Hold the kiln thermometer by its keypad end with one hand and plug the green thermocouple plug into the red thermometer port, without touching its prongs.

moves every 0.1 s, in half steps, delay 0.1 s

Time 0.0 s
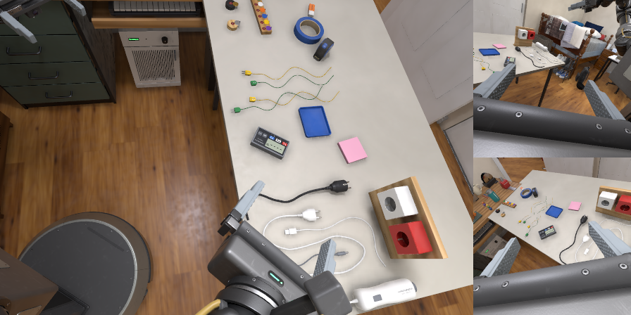C568 R531590264551550570579505439110e505559155 L423623364579507439440493421110e320638367

hold
R500506500 L500506500
R500520500e500518500 L500520500e500518500
R500536500e500536500 L500536500e500536500
R500546500e500546500 L500546500e500546500
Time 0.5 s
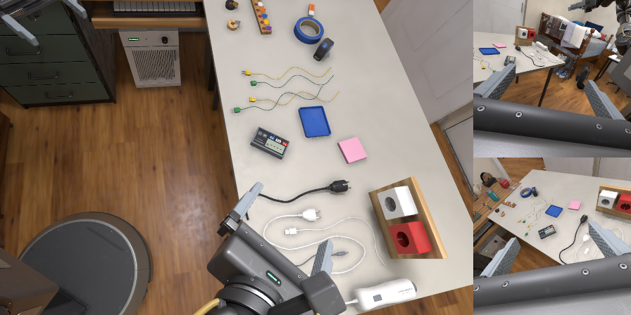C568 R531593264551550570579505439110e506560155 L423626364579507439440493421110e320639367

R500546500e500544500 L500546500e500544500
R500538500e500540500 L500540500e500540500
R499524498e497530500 L500524500e501530502
hold
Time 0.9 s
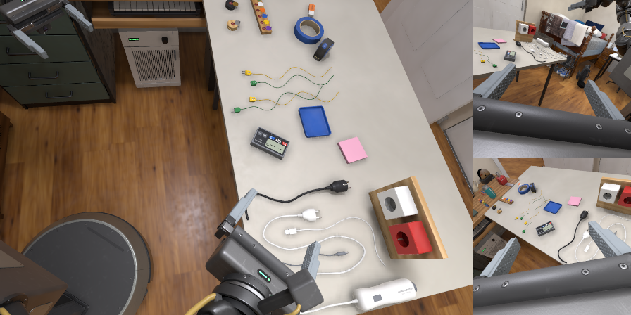C568 R531602264551550570579505439110e506569155 L423635364579507439440493421110e320649366

R500500500 L499500498
hold
hold
hold
R519518497504502507482 L513508494501496502482
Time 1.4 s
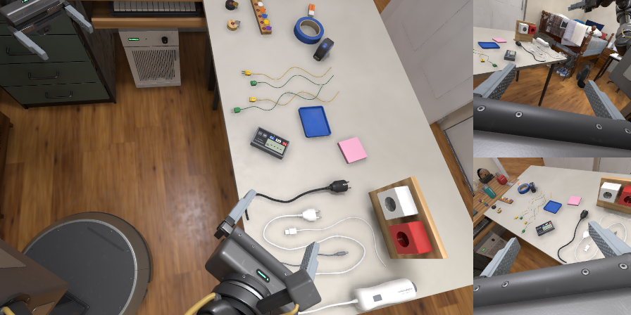C568 R531602264551550570579505439110e506571155 L423635364579507439440493421110e320651367

R542534493508504515500 L528516486503494503500
R564552492510506521500 L542520482501490504500
R576562489511508525500 L548524479501488504500
R577566491512510526500e546614495 L551528477502488506500
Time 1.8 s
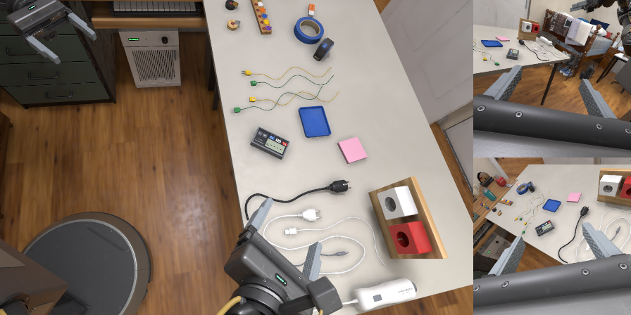C568 R539608263548551571576515437092e513584154 L428638362582509443443493418092e322654366

R577568494514510525500e518582490 L553530475502486506500
R578570498514512525500 L557532474502484506500
R579574500512516526500 L559534473502484506500
R579576508511520525500 L560534474505486506500
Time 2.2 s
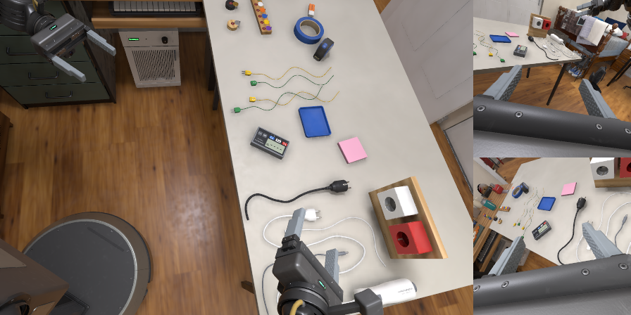C568 R555623262543553573567536435092e519602152 L439644356586514452452492413092e328660364

R575578519508522525500 L560534474504486507500
R560578535503524524500 L559532473502484506500
R545576551497528524500 L559534473502484506500
R525570568490530522500 L560534474502484506500
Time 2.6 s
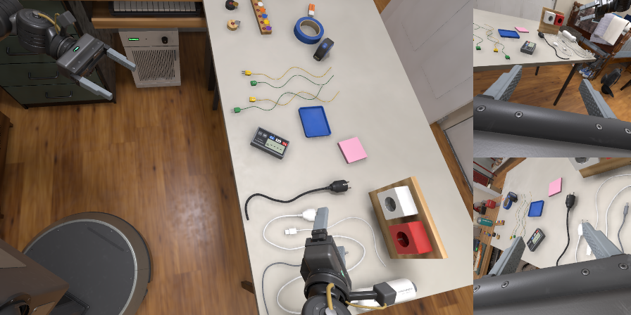C568 R570639266543557570549550429092e525608158 L452651351590519461462493408092e335665362

R506560574485530519500 L557532477504486507500
R493542565485524513500e554566641 L544526480504488505500
R488526550488518508500e533524604 L532518485503490503500
R485514540490516506500e522484579 L524514485503492503500
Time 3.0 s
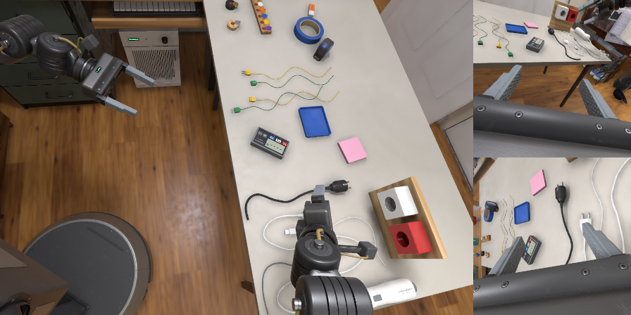C568 R573652281546569556527549417092e539624185 L464658346593524471472493404092e344669359

R483516541490514506500e515462572 L525514483503494503500e514504495
R483520547489514509500e511444573 L531518486501492504500e528514486
R479524552487516509500e506434580 L533520487501492504500
R475520554485516510500e501432592 L537520484501490504500
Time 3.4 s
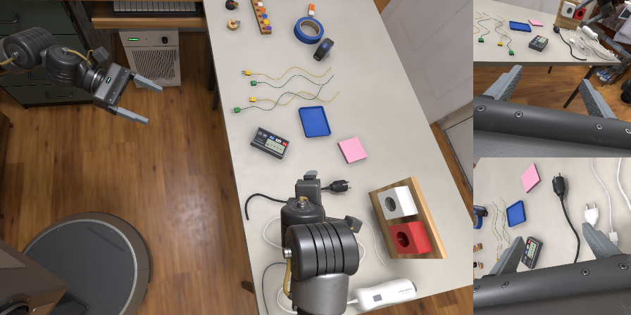C568 R569656290548575546516544412092e543618201 L470662342594526477478494403092e350671357

R469522562484518512500e493430610 L541522480503488503500
R463528573481522514500e481434633 L550528478504486505500
R456530584479524516500e466436652 L556532475502486506500
R452530587479526516500e448440660 L557534474502486506500
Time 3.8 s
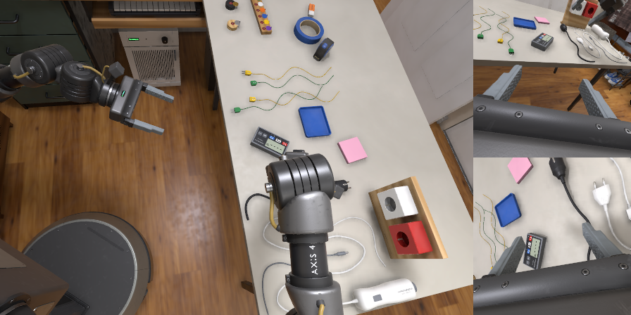C568 R563661303546584530499534406092e541603224 L479666338594530485486496401092e358675352

R450528586479526516500e431446658 L556532473504484507500
R449526587479526516500e413458659 L554530474504484507500
R449524584479524516500e399478655 L550528475502486506500
R450526583479524516500e382500651 L545528479502488506500
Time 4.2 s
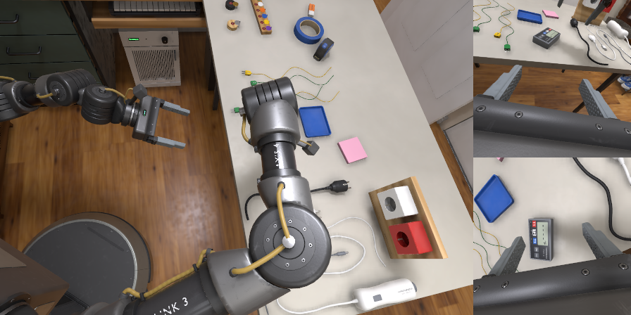C568 R553667322539592508478518404092e527592258 L491673333594535496497497400092e370678345

R455530576483522514500e379526641 L541524480503488503500
R467536563486518512500e383560621 L537520481503490503500
R480540541491512508500e409572587 L531518484503492503500
R496544520 L529514488503492503500
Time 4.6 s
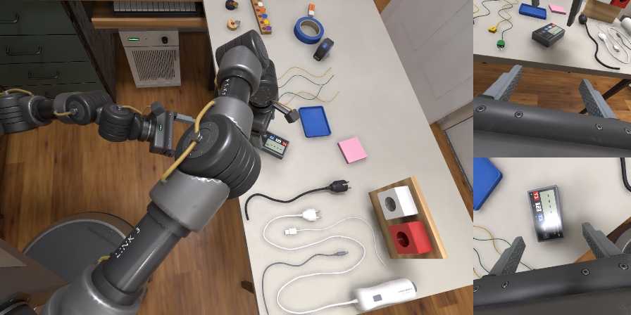C568 R544674337528595490461502408092e503598288 L500679328593537504505499400092e378680339

R508538503 L522512489501494502500
L512506492501496502500
R502504499
hold
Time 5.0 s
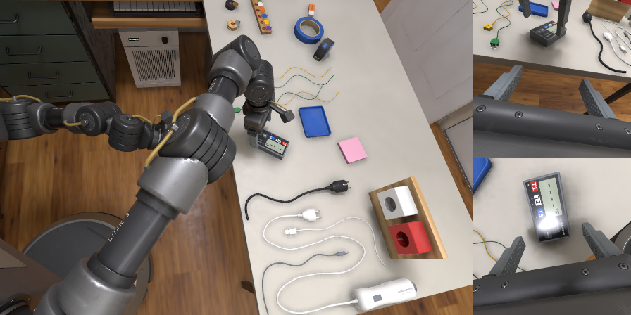C568 R545681340527596488459500409092e498606293 L505681326592539508509500400092e382680336

hold
hold
hold
R502500499
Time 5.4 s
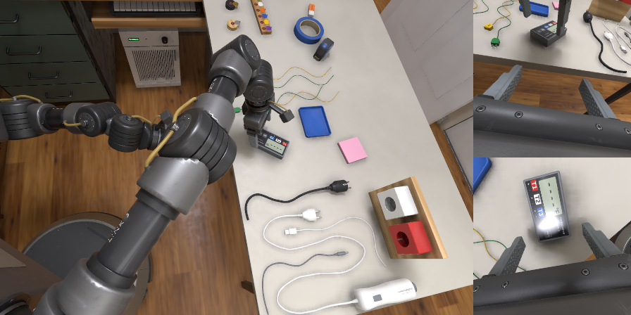C568 R544681340527596488459500409092e498606293 L504681326592539508509500400092e382680336

L498498501
hold
hold
hold
R506520498500500500486
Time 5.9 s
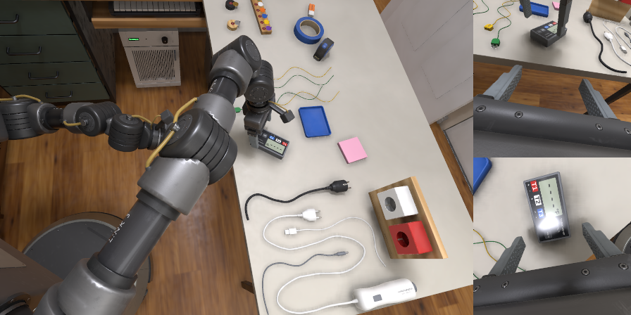C568 R545681340527596488459500409092e498606293 L504681326592539508509500400092e382680336

R512540495
R513546494
R510536496
R506524498
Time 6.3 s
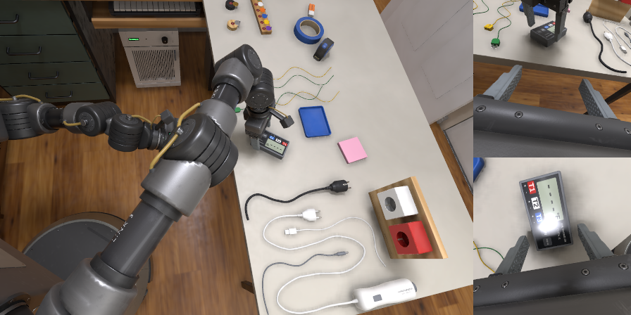C568 R546688339527596488459500409078e499610293 L504681326592539508509500400092e382680336

R503514497
R502506499
hold
R500500500
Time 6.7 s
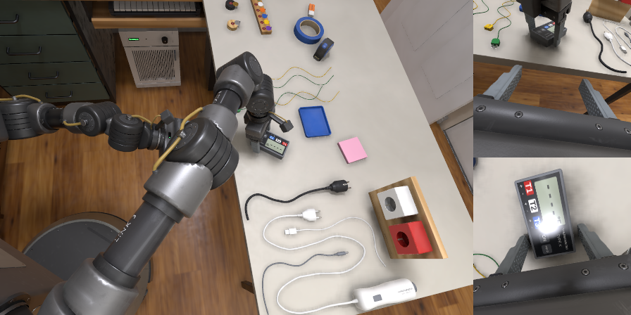C568 R547692338527596488459500409078e500612293 L504681326592539508509500400092e382680336

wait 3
R498500501
hold
R498498501
hold
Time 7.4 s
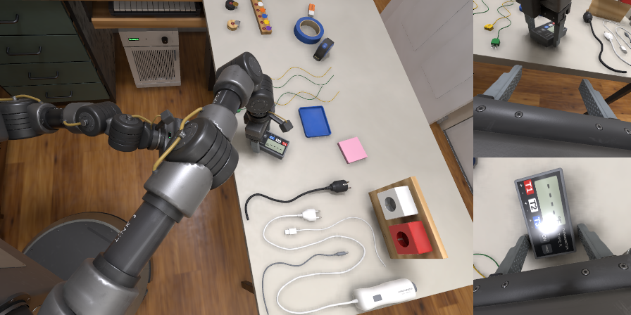C568 R547692339527596488459500409078e500613293 L504681326592539508509500400092e382680336

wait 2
R499500498500500500460
R499500498500500500460
R500500500500500500460
R500500500500500500460
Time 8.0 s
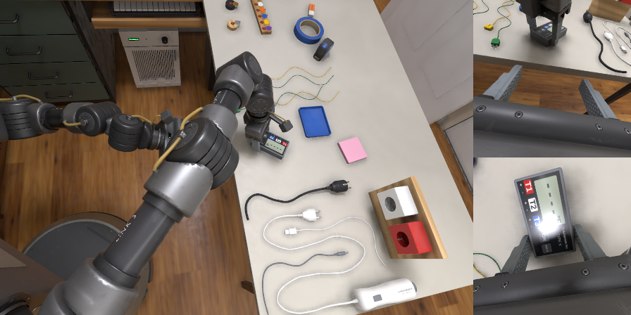C568 R547692338527596488460500409062e500612293 L504681326592539508509500400092e382680336

R500500500500500500490
R500500500500500500490
R500500500500500500490
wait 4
R496476498500496500500
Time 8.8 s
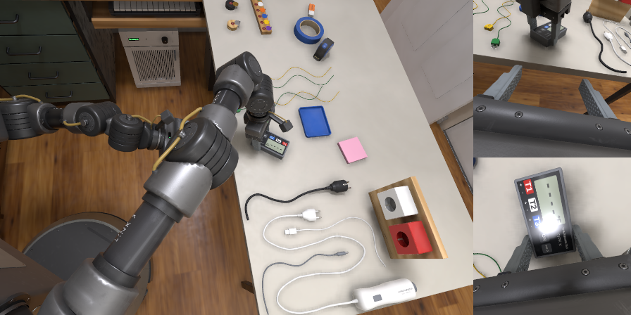C568 R547692339527596488459500409061e500613293 L504681326592539508509500400092e382680336

R492456494500492500500
R481458485500482500500
R470476478500470500500
R466488476500464500500
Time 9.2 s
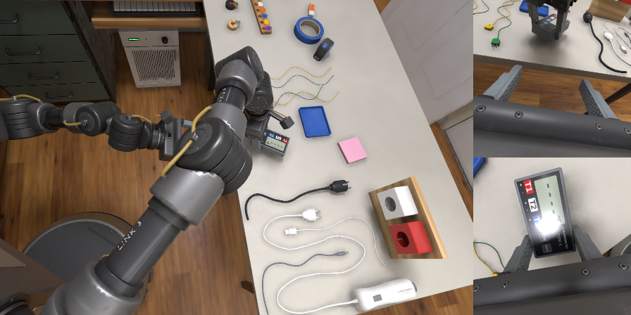C568 R544685337528595491469500405061e504604288 L504681327592539508509500400092e382680336

R466494476501464502500
R466500476501466502500 L500500500
R469502479500468500500e524474466
R473508481498472501500e516482476
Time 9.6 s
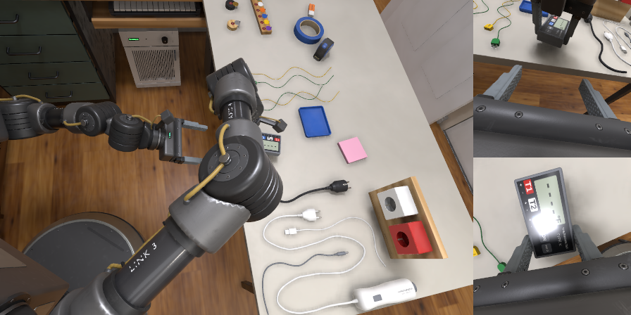C568 R537684332529596499494501400061e514595277 L504681326592539508509500400092e382680336

R478514484498478501500
R486526491500486500500
R493534495e516534497
R499528498500498500500
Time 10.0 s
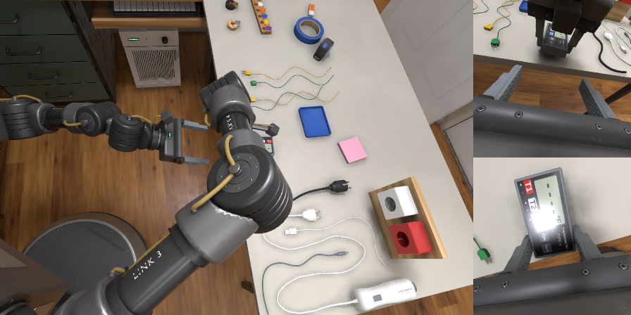C568 R534689329529596503508500400061e517594273 L504681326592539508509500400092e382680336

R502514499
R500502500
hold
hold
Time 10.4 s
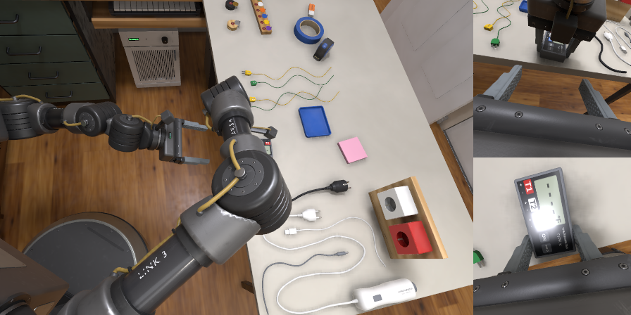C568 R534691329529596503509500400061e519598273 L504681326592539508509500400092e382680336

hold
R500500500500500500511
hold
hold
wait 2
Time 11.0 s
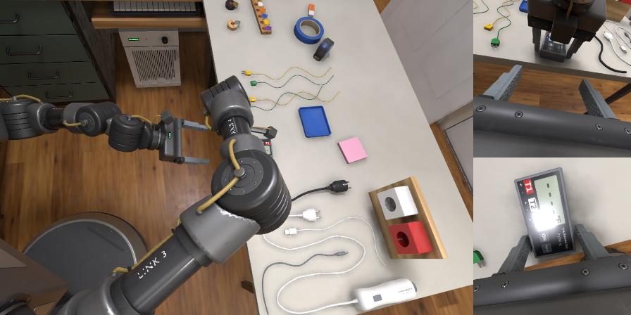C568 R534691329529596503509500400072e519598273 L504681326592539508509500400092e382680336

hold
R492476499
R483450502
R476434518500498497500
R472438541500492497500 L502500499
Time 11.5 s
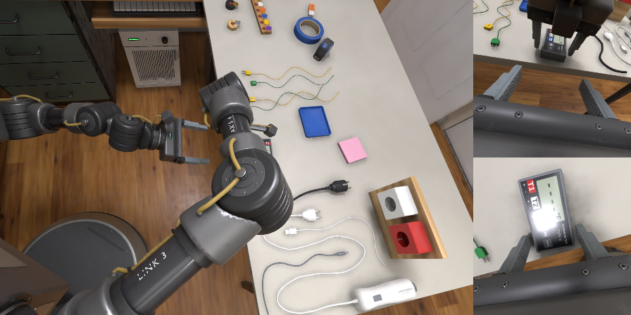C568 R532687329529596503509500400072e518595272 L505681326592539508509500400092e382680336

R474456571500488494500 L515504502
R478478591501486492500 L534508505
R481496599502484490500 L546510505
R485504598502484490500 L549512505
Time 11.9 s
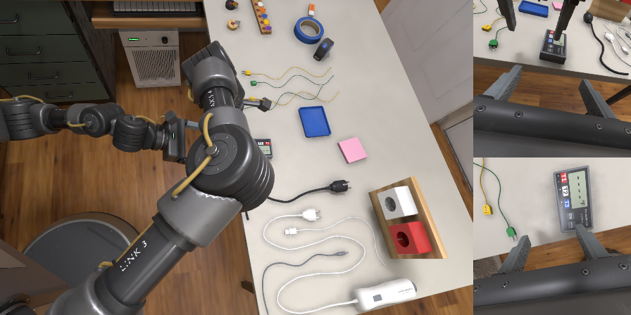C568 R527677343533594506516500401072e508591282 L508682327592539508509500400092e384679335

R488514587502486493500 L549510505
R497520572502488493500 L544508504
R507532544 L538508504
R513538521 L534506502
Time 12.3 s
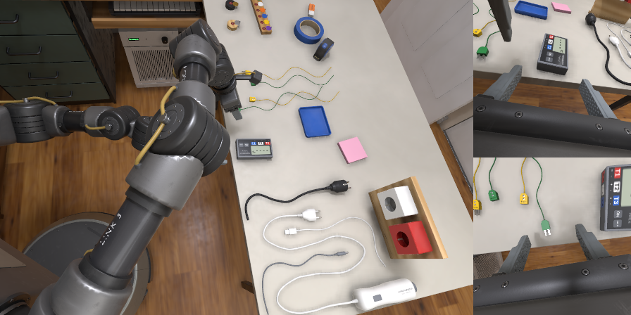C568 R525679361537593510526500404072e493600295 L518684328592539508509500400092e392674332

R512526505 L520504501500500500500
hold
R500500500
hold
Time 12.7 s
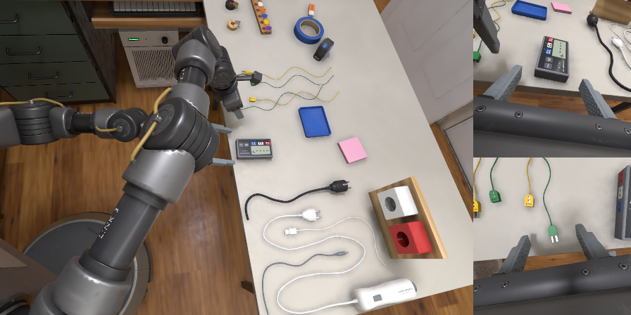C568 R527685363537592510527500404072e490606297 L523686328592539508509500400092e396672330

hold
hold
hold
R500500500
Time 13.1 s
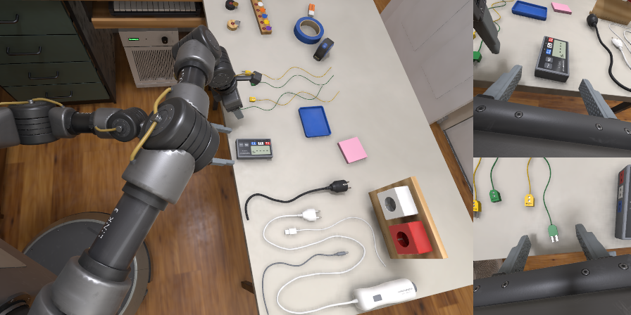C568 R526685363537592511527500404072e490606297 L523685328592539508509500400092e396672330

hold
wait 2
R503506500500498500460 L510504499500500500486
R507512502500498500460e504522502 L521508500
R510518502500500500460 L530512501
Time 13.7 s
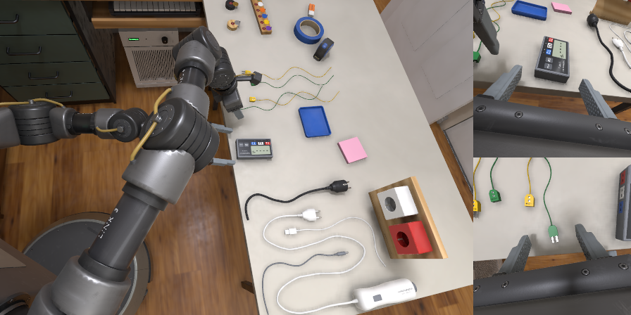C568 R527686364537592511528500404064e491606297 L524686328592539508509500400091e397672330

R508522501500500500467 L534514502
R507520502 L534514502
R507518502 L528512502
R505514503 L523508502
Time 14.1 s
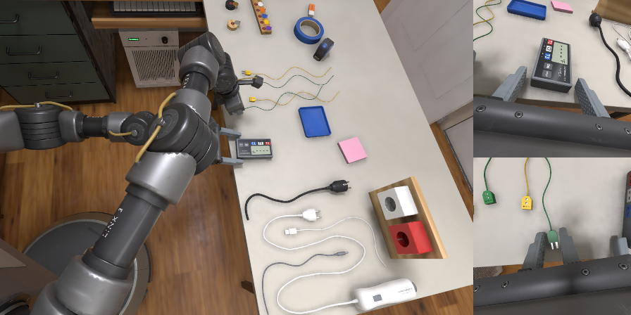C568 R529690364537592511528500404024e491611298 L531689328592539508509500400078e403668326

R504510502 L515506502
L507504502500500500500
hold
hold
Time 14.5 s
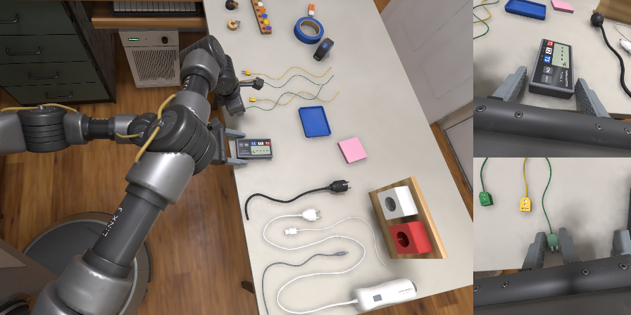C568 R530692364537592511528500404024e490613298 L534690329592539508509500400078e406665323

hold
hold
R498500501
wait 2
R499498498
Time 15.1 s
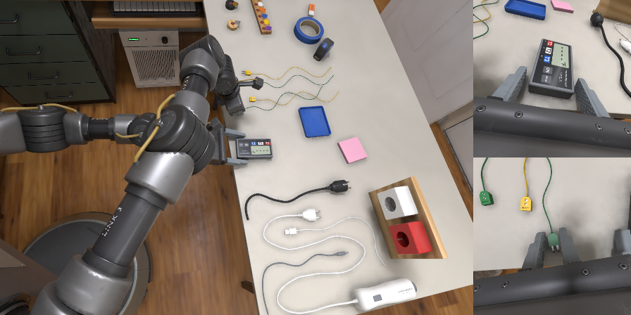C568 R529692364537592511528500404024e490613299 L534690329592539508509500400078e406665323

hold
hold
R500500500500500500476 L500498500500500500460
L500498500500500500460
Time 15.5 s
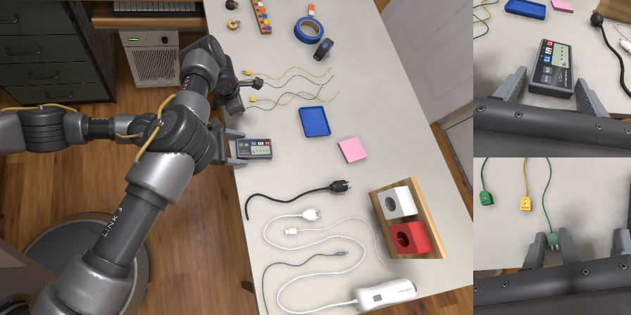C568 R529692364537592511528500404024e490613298 L534690329592539508509500400078e406665323

L500500500500500500460
L499500498500500500460
L499500498500500500490
L500500500500500500490
L500500500500500500490
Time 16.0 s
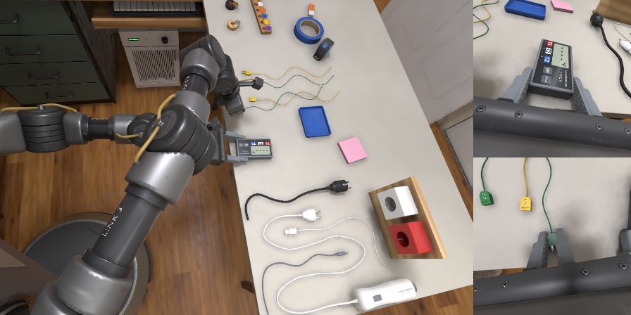C568 R529692364537592511528500404015e490613298 L534690329592539508509500400062e406665323

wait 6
R500472500 L478490493e478526511
R499446498501500502500 L453478483
R492434491508502512500 L429466477
R484444485513502524500 L421458471
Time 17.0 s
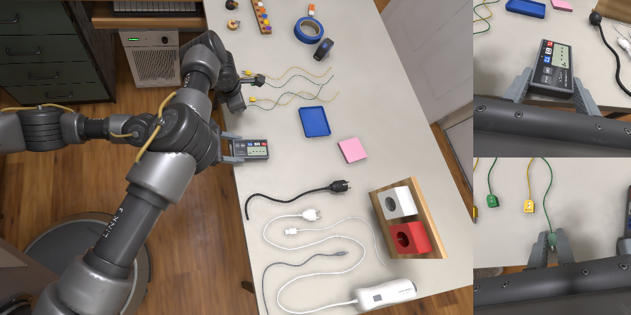C568 R530686364537592512528501404015e491609298 L529689327591540508509500400062e402670326

R483456480518504532500 L417450466496500495500
R482472479519504534500 L422442462491498492500
R482478479520504535500 L427430463485496486500e453538501
R480480480519504537500 L436420460481496482500e465536491
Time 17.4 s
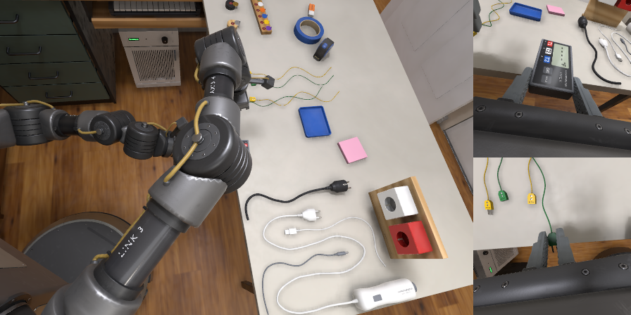C568 R526677361519596522524517404015e506600286 L512679321592537508510497401062e389678332

R480480480519504537500 L447414461476494479500e477532483
R480482480520502535500 L457412463473492476500
R482482479520502535500 L464412465472492474500
R482480479520504535500 L468414464470492475500
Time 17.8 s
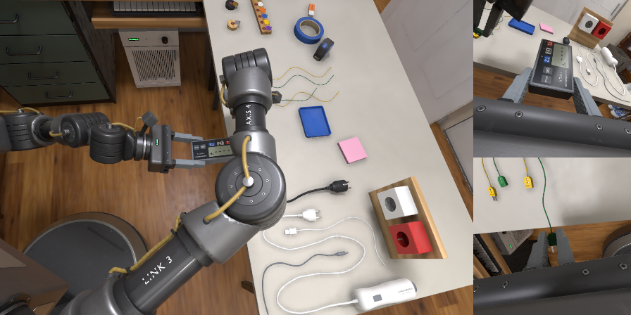C568 R522673357496594535515535408015e521600271 L500662313597525507513479403062e383685329

R482480479520504535500 L471416467470492475500
R482480479520504535500 L474420470473492476500e510520462
R482480479520504535500 L475428474477494477500e513518460
R482478479519502534500 L479440479480494480500
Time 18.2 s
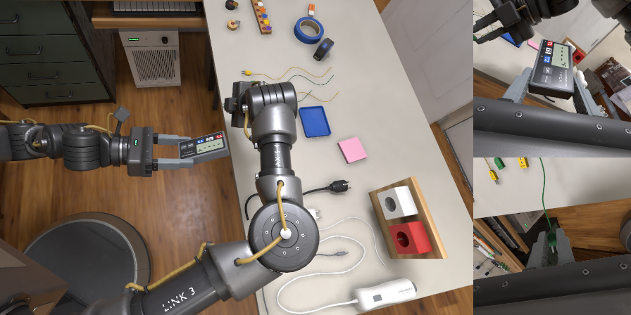C568 R518668352475584549502551414015e532607256 L494644306599510509512457411062e384689322

R482478479519502534500 L481448482483494483500
R482478479520502535500 L485460486487496488500
R484476479520504535500 L492474491493498492500
R486476478520504535500 L497490497497498497500
